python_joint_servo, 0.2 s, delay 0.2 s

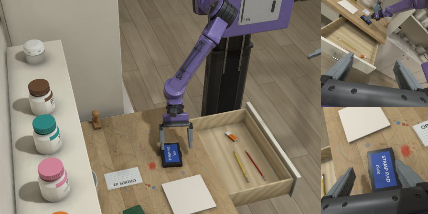R joints 113 3 -41 89 124 -43 91, 591 -530 186, 60 -13 -79, -20 -98 0, 94. L joints 133 37 27 101 44 -62 108, 498 78 364, -7 -91 -40, -90 -11 42, 94. Torso joints 785. Camera 1687 -931 1390, -72 22 -66, 28 96 1
right.servo_j([1.980, 0.054, -0.722, 1.550, 2.156, -0.744, 1.588])
right.gripper.move(0.094)
left.servo_j([2.328, 0.644, 0.467, 1.765, 0.772, -1.078, 1.887])
left.gripper.move(0.094)
torso.move(0.785)

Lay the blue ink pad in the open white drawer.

right.servo_j([1.954, 0.115, -0.725, 1.497, 2.121, -0.764, 1.597])
left.servo_j([2.328, 0.645, 0.467, 1.765, 0.772, -1.079, 1.887])
